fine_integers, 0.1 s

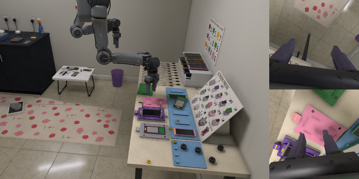R 347 -416 101, 0 -1 -100, 93 37 0, 45. L 239 311 195, 0 0 -100, 0 100 0, 94. Base. Camera -107 -1540 828, 24 82 -52, 96 -27 3
34690,-41610,10111,17557,26009,-101,4458,23859,31104,19482,-1,-31407,-11,9400,0,0,0

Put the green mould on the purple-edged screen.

36152,-36407,10111,19325,24716,31,4458,23897,31084,19478,0,-31416,0,9400,10,-15,-1
